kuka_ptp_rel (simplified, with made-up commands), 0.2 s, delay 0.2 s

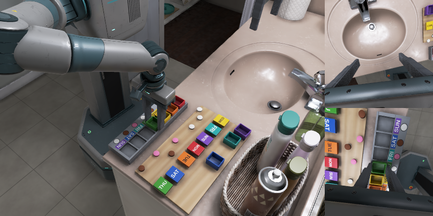R joints 118 40 -126 126 -82 64 -18, 486 -200 43, 0 0 -100, -99 -10 0, 43. L joints 114 49 -91 106 110 -102 58, 549 282 244, 0 0 -100, 0 -100 0, 128. Torso joints 585. Camera 899 -579 726, -47 48 -74, 71 70 0

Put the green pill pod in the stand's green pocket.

R: PTP_REL {A1 0.00, A2 -0.15, A3 0.10, A4 -0.28, A5 0.37, A6 0.11, A7 -0.27}
R: GRIP(54.0)
